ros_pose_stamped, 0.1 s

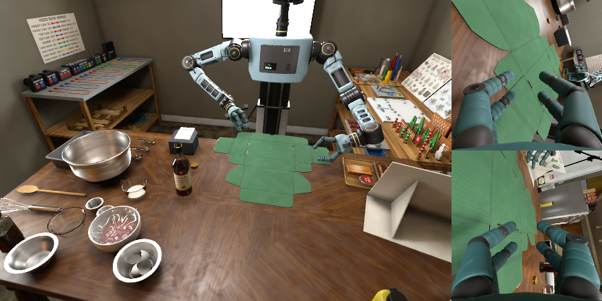R 355 -143 970, 77 59 -23, 33 -6 94, 29, tips 19 -23 131, 19 23 131, -19 24 131, -19 -23 131. L 538 210 970, 4 -87 -50, -47 -45 75, 36, tips 18 26 131, 19 -26 131, -19 -26 131, -19 26 131. Base. Camera 1476 -8 1581, -81 -17 -56, -20 98 -1
right_pose: {position: {x: 0.3547, y: -0.1435, z: 0.9704}, orientation: {x: 0.431, y: 0.656, z: 0.585, w: 0.205}}
right_gripper: {position: 0.0295}
right_thumb: {thumb_x: 0.0186, thumb_y: -0.0227, thumb_z: 0.1312}
right_index: {index_x: 0.0186, index_y: 0.0229, index_z: 0.1311}
right_middle: {middle_x: -0.0186, middle_y: 0.0235, middle_z: 0.1314}
right_ring: {ring_x: -0.0186, ring_y: -0.0233, ring_z: 0.1312}
left_pose: {position: {x: 0.5376, y: 0.2104, z: 0.9695}, orientation: {x: 0.841, y: -0.203, z: 0.139, w: 0.482}}
left_gripper: {position: 0.0357}
left_thumb: {thumb_x: 0.0184, thumb_y: 0.0258, thumb_z: 0.1310}
left_index: {index_x: 0.0186, index_y: -0.0260, index_z: 0.1312}
left_middle: {middle_x: -0.0186, middle_y: -0.0260, middle_z: 0.1309}
left_ring: {ring_x: -0.0186, ring_y: 0.0261, ring_z: 0.1313}
base: {forward: 0.0000, left: 0.0000, turn_left: 0.000}

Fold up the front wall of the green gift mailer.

right_pose: {position: {x: 0.2896, y: -0.0967, z: 0.9507}, orientation: {x: 0.336, y: 0.687, z: 0.604, w: 0.225}}
right_index: {index_x: 0.0186, index_y: 0.0230, index_z: 0.1310}
right_ring: {ring_x: -0.0186, ring_y: -0.0230, ring_z: 0.1312}
left_pose: {position: {x: 0.5379, y: 0.2108, z: 0.9686}, orientation: {x: 0.842, y: -0.202, z: 0.138, w: 0.481}}
left_middle: {middle_x: -0.0186, middle_y: -0.0261, middle_z: 0.1309}
left_ring: {ring_x: -0.0186, ring_y: 0.0263, ring_z: 0.1312}
base: {forward: 0.0002, left: 0.0000, turn_left: 0.000}
